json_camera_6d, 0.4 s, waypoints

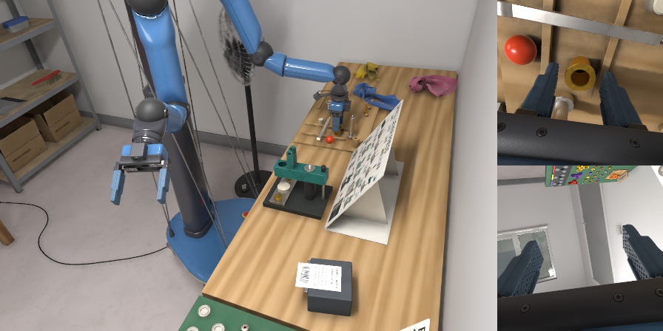R -242 71 843, -2 89 -45, 99 -4 -11, 94. L 370 -169 1597, 9 78 62, 40 -60 69, 50. Base. Camera 1717, -10 -78 -61
{"right": {"position": [-0.242, 0.071, 0.843], "rotation": [0.118, 0.447, 0.887, 0.993, -0.036, -0.115], "gripper": 0.094}, "left": {"position": [0.370, -0.169, 1.597], "rotation": [-0.912, -0.183, 0.367, 0.399, -0.603, 0.691], "gripper": 0.050}, "base": [0.000, 0.000, 0.000]}

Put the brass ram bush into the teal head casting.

{"right": {"position": [-0.242, 0.071, 0.843], "rotation": [0.118, 0.447, 0.887, 0.993, -0.035, -0.114], "gripper": 0.094}, "left": {"position": [0.369, -0.169, 1.597], "rotation": [-0.912, -0.183, 0.367, 0.399, -0.603, 0.691], "gripper": 0.010}, "base": [0.000, 0.000, 0.000]}
